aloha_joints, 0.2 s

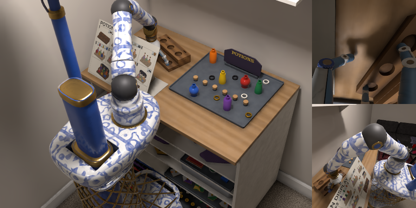R joints -43 51 -20 92 24 41 31, 509 255 23, 1 1 -100, 95 -32 1, 122, tips 0 -35 146, 76 44 144, -71 47 145. Torso joints 587. Base. Camera -718 -935 1409, 50 49 -71, 65 -76 -7
[-0.754, 0.885, -0.341, 1.599, 0.411, 0.712, 0.544, 0.86, 0.000, -0.035, 0.146, 0.076, 0.044, 0.144, -0.071, 0.047, 0.145, 0.587, 0.000, 0.000, 0.000]

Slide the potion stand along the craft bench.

[-0.765, 0.876, -0.348, 1.623, 0.415, 0.712, 0.567, 0.76, 0.000, -0.034, 0.146, 0.070, 0.042, 0.146, -0.072, 0.041, 0.146, 0.587, 0.000, 0.000, 0.000]
